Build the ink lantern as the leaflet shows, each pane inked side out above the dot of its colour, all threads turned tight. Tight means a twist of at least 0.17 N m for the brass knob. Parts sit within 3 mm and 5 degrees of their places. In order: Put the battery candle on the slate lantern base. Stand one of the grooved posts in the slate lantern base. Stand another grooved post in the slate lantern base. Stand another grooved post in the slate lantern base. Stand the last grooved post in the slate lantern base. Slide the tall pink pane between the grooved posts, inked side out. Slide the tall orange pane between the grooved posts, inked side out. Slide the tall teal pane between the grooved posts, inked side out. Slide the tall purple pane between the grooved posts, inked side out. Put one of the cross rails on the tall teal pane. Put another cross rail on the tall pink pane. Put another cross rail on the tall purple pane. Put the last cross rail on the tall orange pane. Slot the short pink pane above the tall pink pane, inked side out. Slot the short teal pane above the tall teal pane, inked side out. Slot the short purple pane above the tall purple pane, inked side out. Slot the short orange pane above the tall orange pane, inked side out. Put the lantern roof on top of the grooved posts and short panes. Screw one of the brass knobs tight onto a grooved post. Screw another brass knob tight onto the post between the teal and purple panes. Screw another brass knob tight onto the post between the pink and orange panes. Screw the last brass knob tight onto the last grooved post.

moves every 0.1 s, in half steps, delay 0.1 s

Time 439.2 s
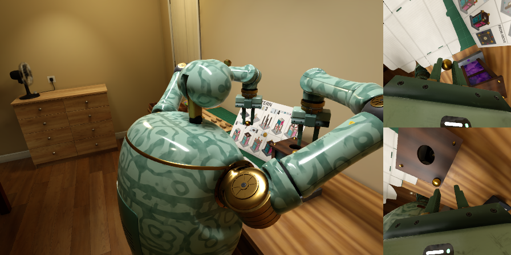C522 R595601434500600501596500472033e598550361 L563604496500600500594500467024e494545519

R519536471500414500500 L563494388
R519534471500414500500 L560494391
R519534471501414498500 L554500404
R519534471501414498500 L543506423499502497500
R521534472498414499500 L526510452
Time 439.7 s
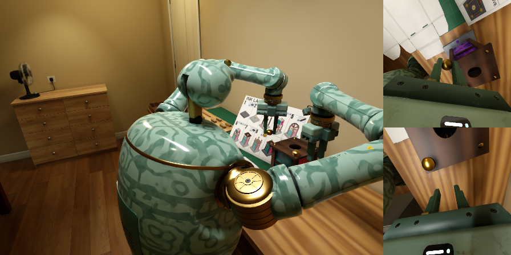C522 R602612426500600501583500556033e604566355 L578604469500600500594500466024e513541503

R520534474498412499500 L512510479
R518534473501412498500 L502506495
R519534471500414500500
R520534470498414499500
R521534472498414499500 L500498500
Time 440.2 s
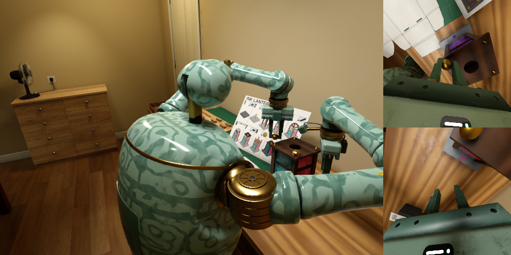C522 R608621418501600500517500599033e606580348 L579605467501600500594499466024e515542502

R520534474500414500500
R518534473500414500500e496562479
R518534473499416497500
R518532475499422497500
R513522480500442500500
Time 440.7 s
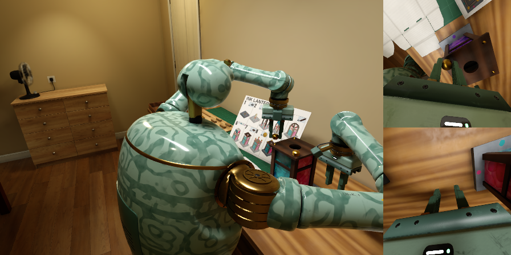C522 R612629412502600499450502587033e605595343 L579605467501600500594499466024e515542502

R508514486500462500500
R503506493498482499500
R501502498498494499500
hold
hold
